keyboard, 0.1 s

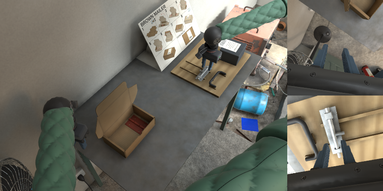R 284 981 945, 0 100 0, -78 0 63, 28. L -286 811 418, 2 100 -2, 95 -3 -32, 35. Camera 1041, -5 79 61, 100 6 0

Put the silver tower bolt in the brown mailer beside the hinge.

R> f6
